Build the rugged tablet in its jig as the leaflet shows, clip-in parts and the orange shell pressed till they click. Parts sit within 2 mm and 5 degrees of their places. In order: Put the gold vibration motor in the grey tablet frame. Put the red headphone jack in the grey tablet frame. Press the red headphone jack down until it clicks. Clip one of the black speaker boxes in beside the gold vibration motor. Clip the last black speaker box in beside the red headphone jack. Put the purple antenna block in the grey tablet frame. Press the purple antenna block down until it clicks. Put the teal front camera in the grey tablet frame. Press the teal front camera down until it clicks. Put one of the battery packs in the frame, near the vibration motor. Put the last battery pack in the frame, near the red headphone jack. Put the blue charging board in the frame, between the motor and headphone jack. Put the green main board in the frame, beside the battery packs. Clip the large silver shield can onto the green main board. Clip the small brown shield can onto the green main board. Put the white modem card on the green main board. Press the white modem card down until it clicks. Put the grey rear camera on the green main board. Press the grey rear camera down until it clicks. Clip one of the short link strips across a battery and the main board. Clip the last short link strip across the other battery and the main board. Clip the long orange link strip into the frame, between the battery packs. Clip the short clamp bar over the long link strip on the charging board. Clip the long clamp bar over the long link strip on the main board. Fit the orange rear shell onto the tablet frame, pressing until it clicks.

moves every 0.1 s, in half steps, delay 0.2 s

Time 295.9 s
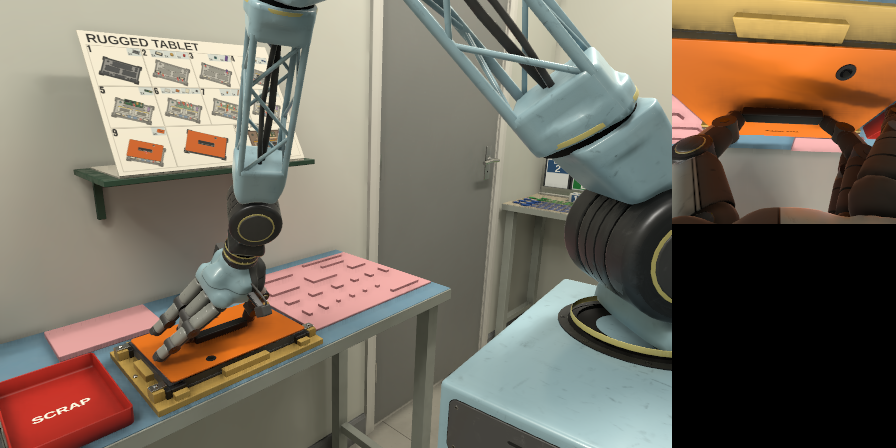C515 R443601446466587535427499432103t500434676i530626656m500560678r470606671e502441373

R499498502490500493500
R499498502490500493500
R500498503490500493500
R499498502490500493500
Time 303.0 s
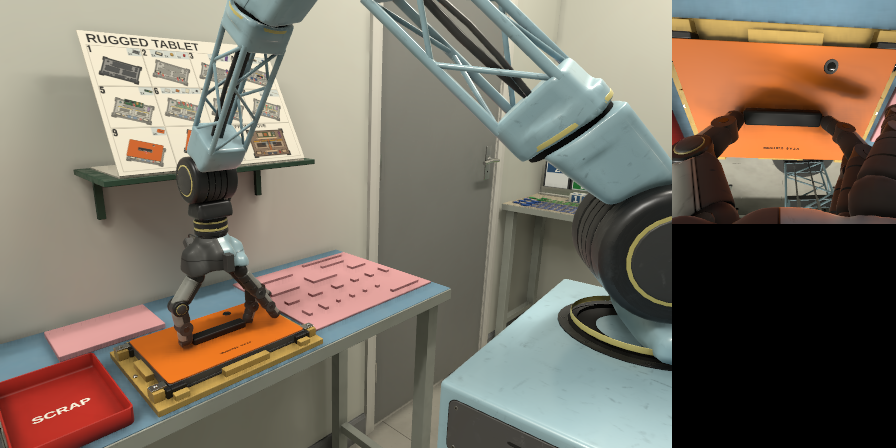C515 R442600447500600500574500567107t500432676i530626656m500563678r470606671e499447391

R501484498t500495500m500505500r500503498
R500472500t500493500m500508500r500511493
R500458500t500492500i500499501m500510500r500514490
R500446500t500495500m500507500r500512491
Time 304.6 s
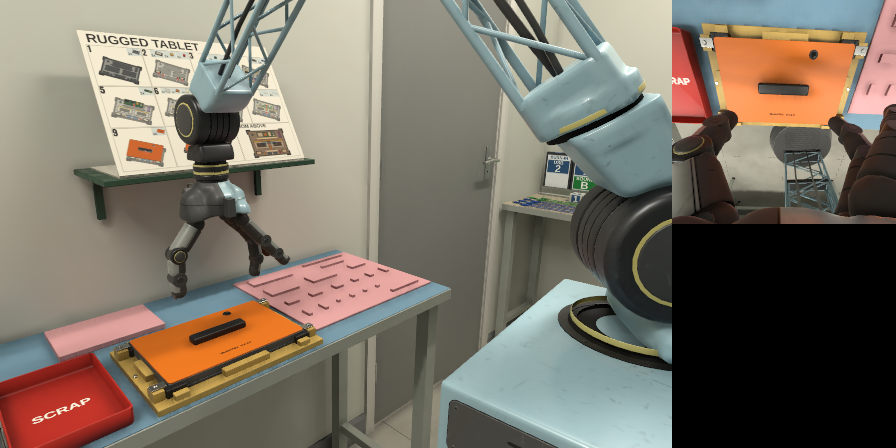C515 R445576444500600500574500567126t500424676i530625657m500573678r470624658e513435384

hold
hold
hold
hold
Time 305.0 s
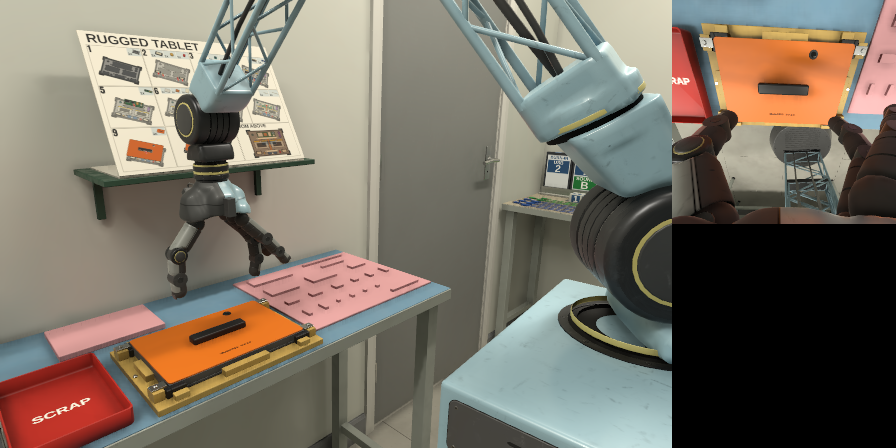C515 R445576444500600500574500567126t500424676i530625657m500573678r470624657e513435384

hold
hold
hold
hold
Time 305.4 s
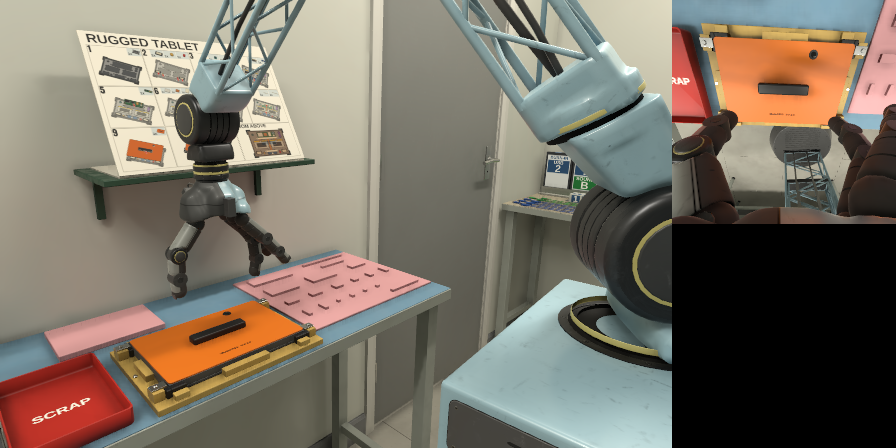C515 R445576444500600500574500567126t500424676i530625657m500573678r470624657e513435384

done
